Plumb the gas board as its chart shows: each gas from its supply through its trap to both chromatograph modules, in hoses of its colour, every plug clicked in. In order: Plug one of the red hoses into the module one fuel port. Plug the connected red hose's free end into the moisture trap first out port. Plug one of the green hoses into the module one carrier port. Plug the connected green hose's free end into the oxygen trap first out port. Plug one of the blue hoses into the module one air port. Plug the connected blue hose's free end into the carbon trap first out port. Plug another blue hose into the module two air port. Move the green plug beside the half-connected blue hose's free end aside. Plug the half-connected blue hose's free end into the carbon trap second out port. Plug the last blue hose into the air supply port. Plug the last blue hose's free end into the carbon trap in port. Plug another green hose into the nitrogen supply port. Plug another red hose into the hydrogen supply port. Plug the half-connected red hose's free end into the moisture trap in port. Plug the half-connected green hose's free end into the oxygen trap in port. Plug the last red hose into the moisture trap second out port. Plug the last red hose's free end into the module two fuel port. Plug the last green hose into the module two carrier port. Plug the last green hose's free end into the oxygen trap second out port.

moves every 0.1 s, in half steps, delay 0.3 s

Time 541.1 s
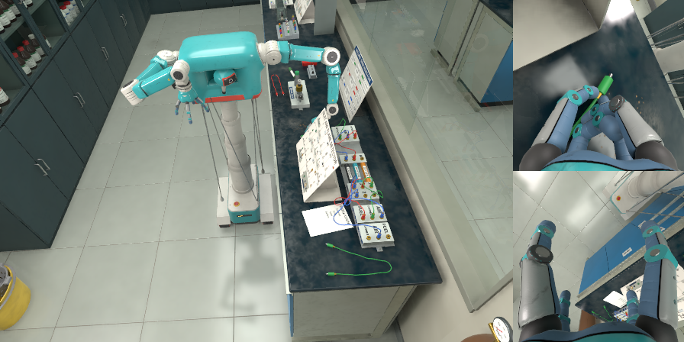C548 R402736559499600501600501504126t500427623i572500623m500572623r428500623e338713572 L546843627432571479432429479000t500483596i508500625m500517568r493500625e576739666

Li486500490
L500490500i485500490r508500494
L500482500
L499470502
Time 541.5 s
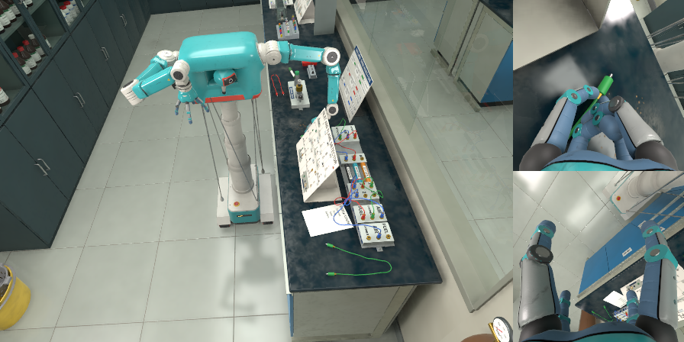C548 R402736559499600501600501504126t500427623i572500623m500572623r428500623e338713572 L546843627432571480432429479000t500482596i508500623m500517568r492500624e576739666

L499466502
L501476503
hold
hold
